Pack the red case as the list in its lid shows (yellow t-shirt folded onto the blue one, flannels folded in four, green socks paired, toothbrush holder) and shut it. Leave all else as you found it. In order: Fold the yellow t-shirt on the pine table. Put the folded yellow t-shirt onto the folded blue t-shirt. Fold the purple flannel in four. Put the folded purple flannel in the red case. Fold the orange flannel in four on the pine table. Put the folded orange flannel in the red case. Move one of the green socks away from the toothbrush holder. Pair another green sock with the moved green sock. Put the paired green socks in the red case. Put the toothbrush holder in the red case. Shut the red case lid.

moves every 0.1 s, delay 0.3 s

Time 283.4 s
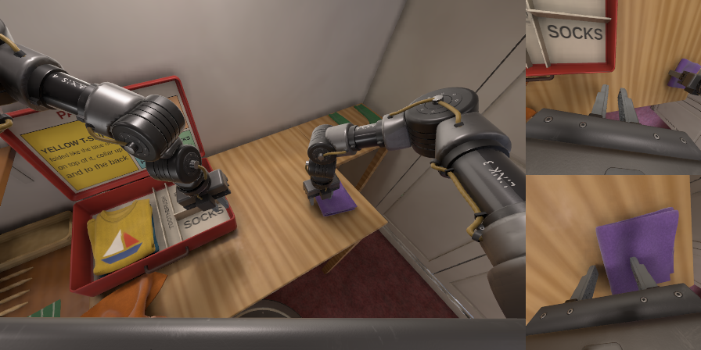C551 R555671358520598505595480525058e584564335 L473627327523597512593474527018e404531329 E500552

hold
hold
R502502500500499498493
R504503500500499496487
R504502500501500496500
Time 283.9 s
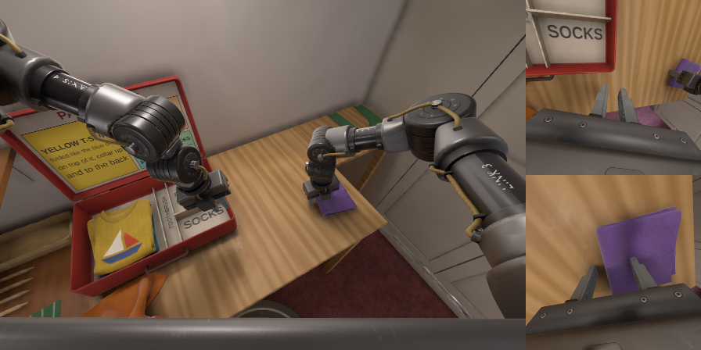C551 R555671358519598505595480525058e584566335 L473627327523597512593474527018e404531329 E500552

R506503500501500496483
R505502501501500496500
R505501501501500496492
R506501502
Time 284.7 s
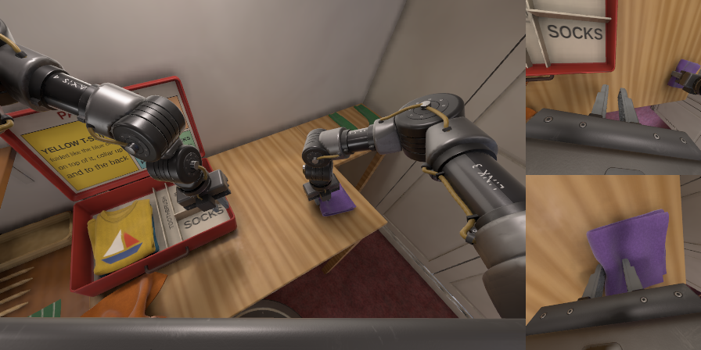C551 R558671359528596507592471525028e581566335 L473627327523597512593474527018e404531329 E500552

R503500501497500509490
R504500501497500509490
R503500501498500509492
R502500501499500507492
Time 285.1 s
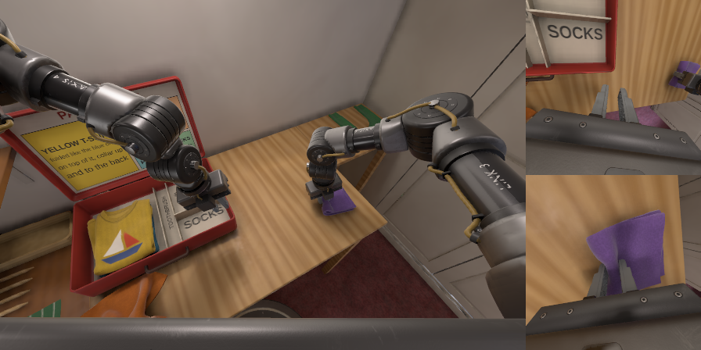C551 R559671359522597506594477526017e587565334 L473627327523597512593474527018e404531329 E500552

R501501500499500503493
R500502500499500501493
R499502500500500501493
hold
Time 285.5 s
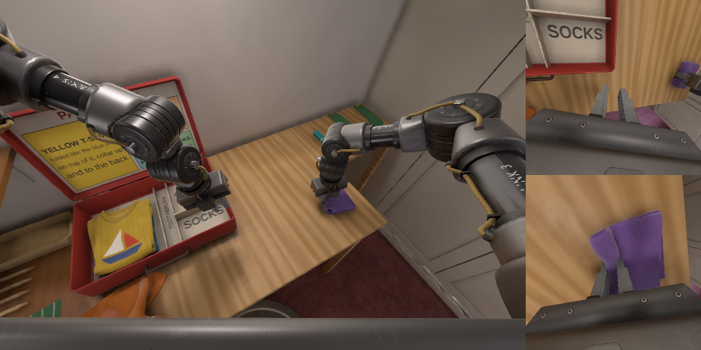C551 R560670359512599503596487526014e593564333 L473627327523597512593474527018e404531329 E500552

hold
R500502500
hold
hold
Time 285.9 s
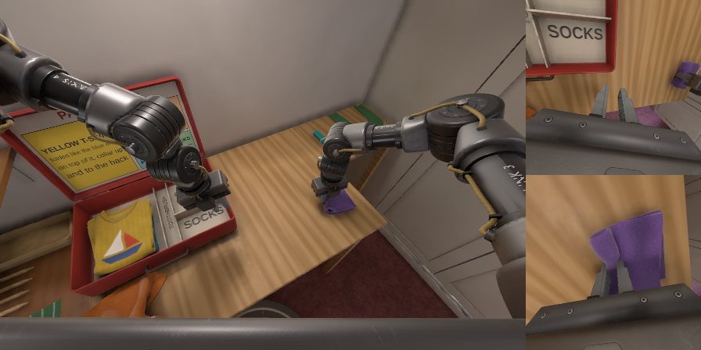C551 R560670359512599503596488526014e593564333 L473627327523597512593474527018e404531329 E500552

R503497501
R507492502499499501500
R509489503499499502500
R509486503499500502500
R509484502500500502500
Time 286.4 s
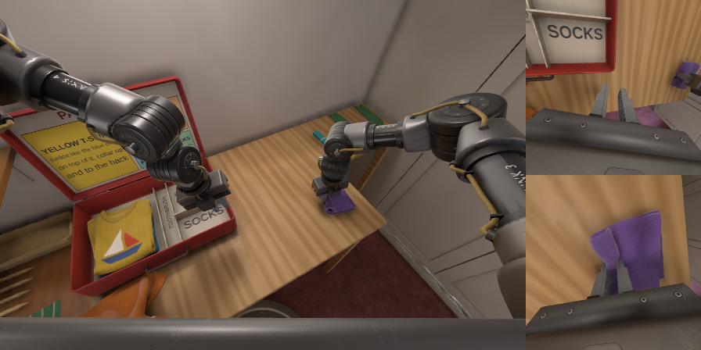C551 R561669359511599503596488526014e595563332 L473627326523597512593474527018e404531329 E500552

R509483502500500502500
R508483502499500502500
R508482502499500502500
R509480503499500502500
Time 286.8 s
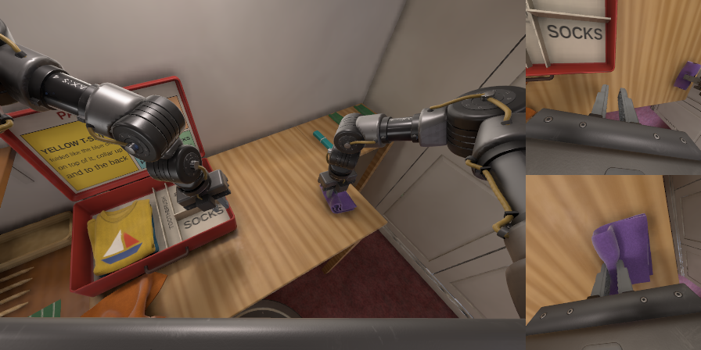C551 R565663361509600502596491526013e601559331 L473627327523597512593474527018e404531329 E500552

R509478503499500503500
R509476503499500503500
R509475502499500503500
R507475502499500503500
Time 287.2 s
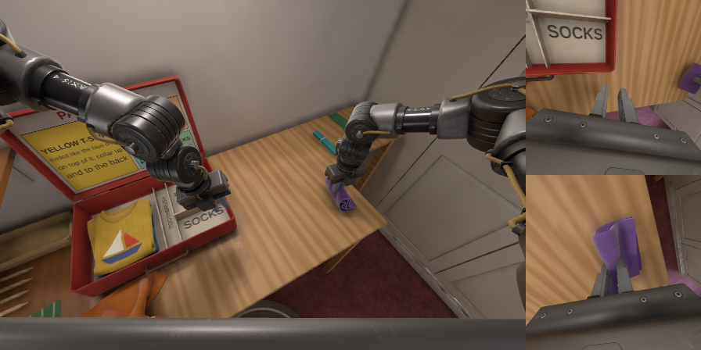C551 R569654362505600501596495526013e606553329 L473627326523597512593474527018e404531329 E500552

R505477501499499503500
R503478500500494501500e507482495
R501481498501488499500e502481497
R499481497502486498500
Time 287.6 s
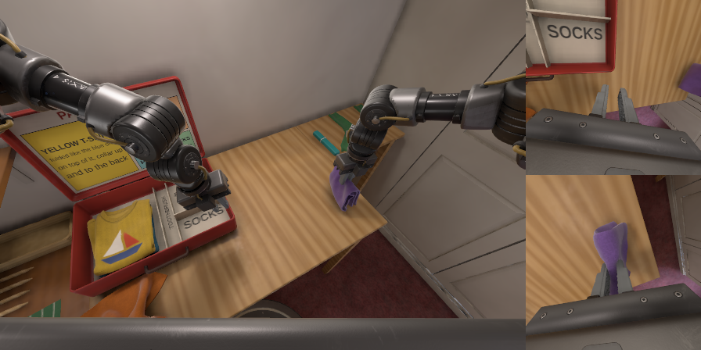C551 R572644363501600500596499527013e611547326 L473627326523597512593475527018e404531329 E500552

R498481496502485498500
R498481496502485497500
R498482495502485497500
R497483495502485497500
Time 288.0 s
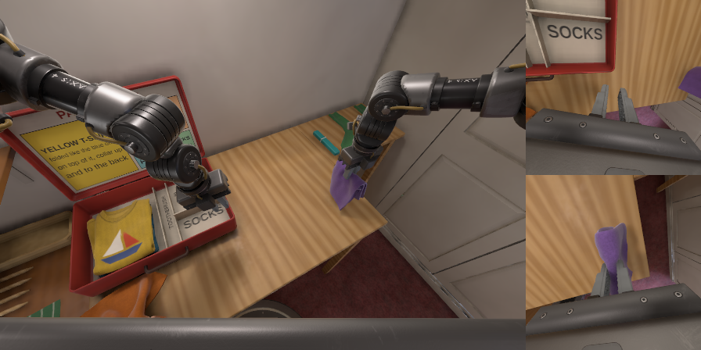C551 R572636362503600503590496544013e612539325 L473627326523597512593474527018e404531329 E500552

R496483495502485498500
R494484494502486498500
R493484493502486498500
R492485491502485497500
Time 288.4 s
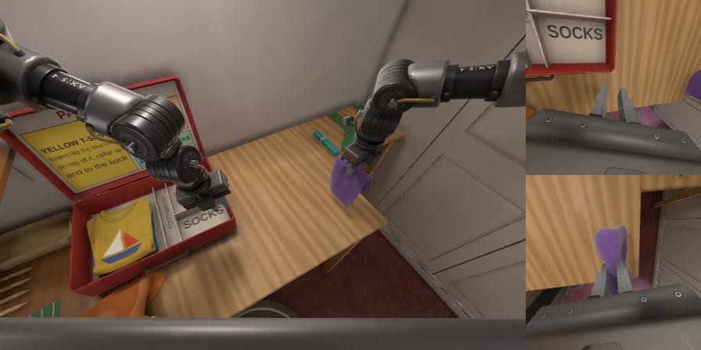C551 R570629360505600507578492562013e612534324 L473627326523597512593475527018e404531329 E500552

R491485491502485497500
R489486491502486498500
R488487490502486498500
R487488489502485498500
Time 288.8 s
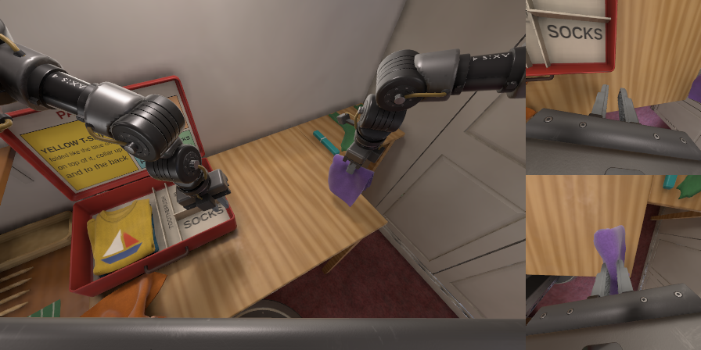C551 R567622356507599511563487577013e611528323 L473627326523597512593475527018e404531329 E500552

R486489488502485498500
R484489487502486497500
R484491487502487497500e488487502
R489494492501492499500
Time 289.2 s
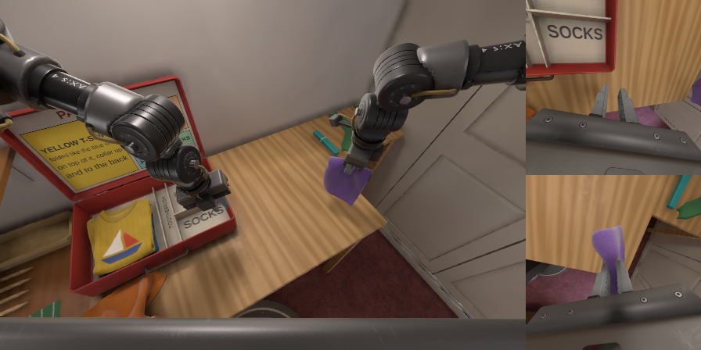C551 R562617352507598516545483588013e609524322 L473627326523597512593475527018e404531329 E500552

R496498497500497500500
R500500500500499500500
hold
hold
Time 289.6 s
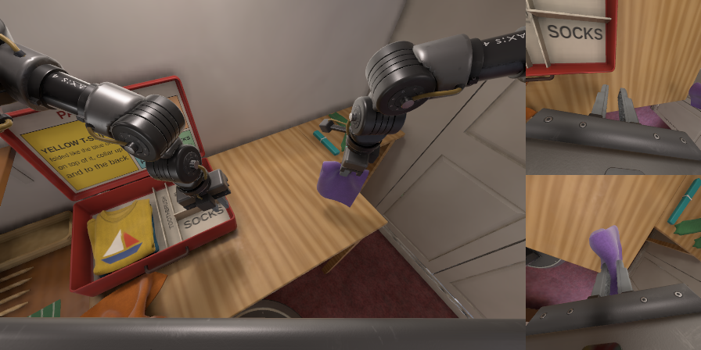C551 R558615348507598519533480592013e606521323 L473627327523597512593474527018e404531329 E500552

hold
hold
hold
hold
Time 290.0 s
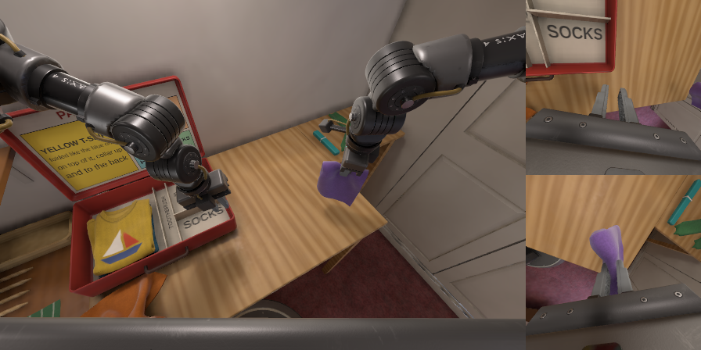C551 R557615348507598519533480592013e606521323 L473627326523597512593475527018e404531329 E500552

hold
hold
hold
hold
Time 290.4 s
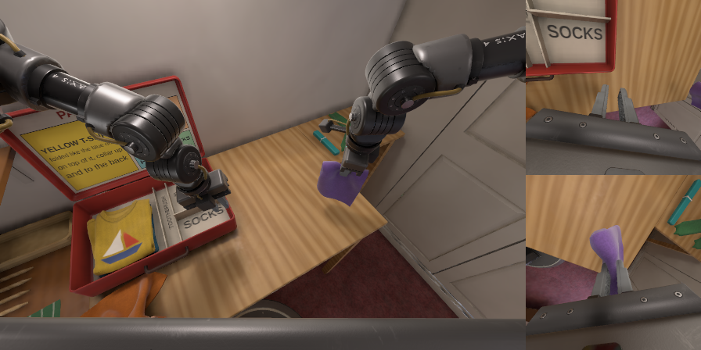C551 R557615348507598519533480592013e605521323 L473627326523597512593475527018e404531329 E500552

hold
hold
hold
hold
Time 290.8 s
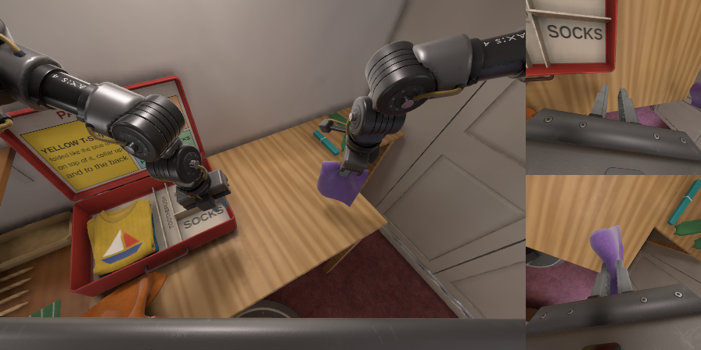C551 R557615348507598519533480592013e606521323 L473627326523597512593475527018e404531329 E500552

B500500505
B500500515
B500500528
L498500500 B500500540
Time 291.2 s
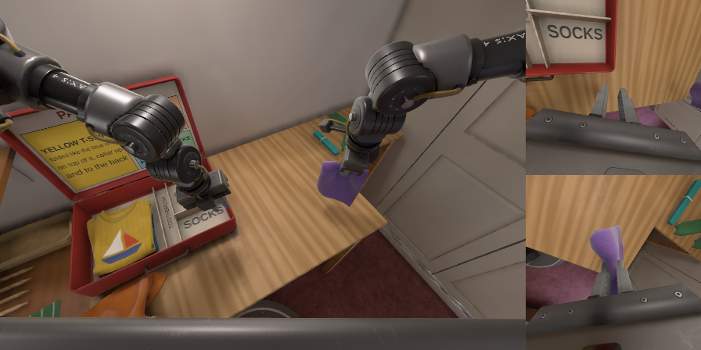C551 R557615348507598519533480592013e605521323 L473627326523597512593475527018e404531329 E500552

B500500551
R498500500 L498500499 B500500559
R498500500 L499500499500499500500 B500500567
B500500573
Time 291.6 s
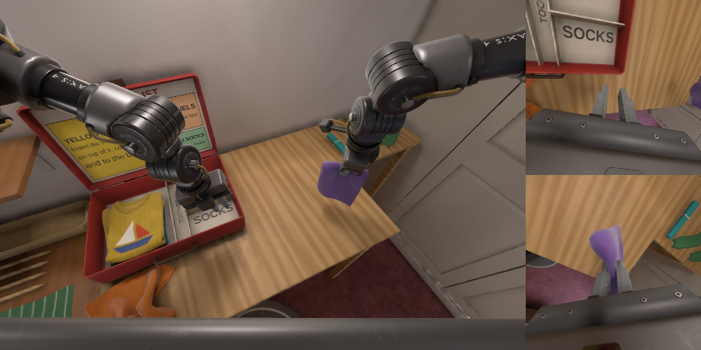C551 R557615348507598519533480592013e605521323 L473627326523597512593475527018e403531329 E500552

B500500578
B500500581
B500500582
B500500581
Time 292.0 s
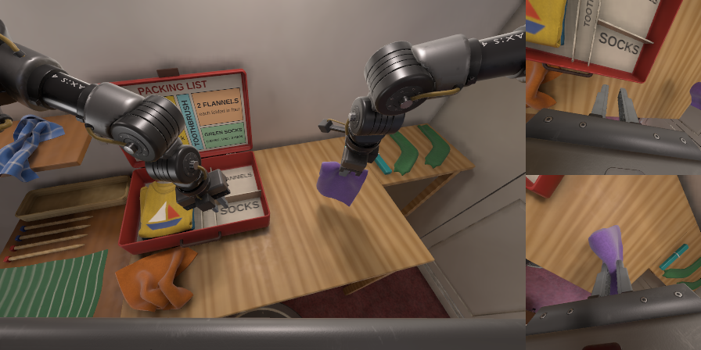C551 R557615348507598519533480592012e605521323 L472627326523597512593475528018e404531329 E500552

B500500579
B500500575
B500500568
B500500562
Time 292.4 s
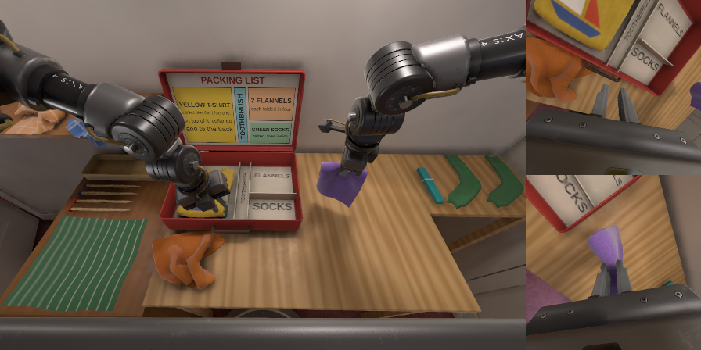C551 R557615348507598519533480592012e605521323 L473627326523597512593475528018e404531329 E500552

B500500553
B500500543
B500500532
R502500499 B500500520
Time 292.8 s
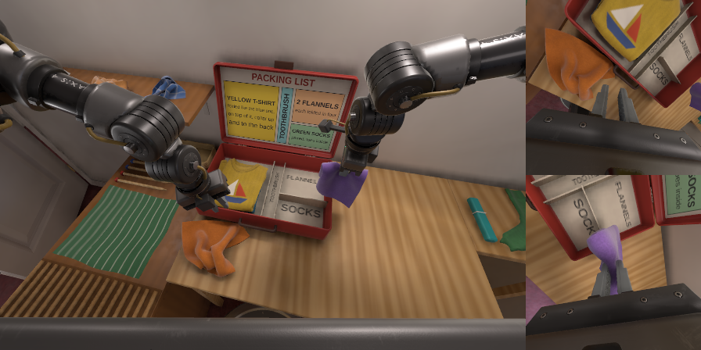C551 R557615348507598519533480592012e605521323 L473627326523597512593475528018e404531329 E500552

hold
L502500500500501500500
hold
R501499500
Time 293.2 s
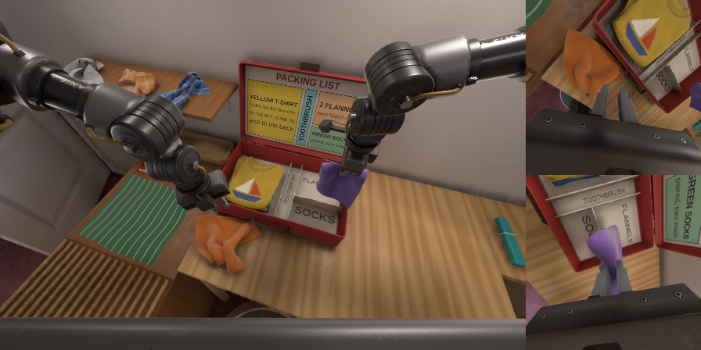C551 R558615348507598519533480592012e606521323 L473627326523597512593474528018e404531329 E500552

hold
hold
L500499500
hold
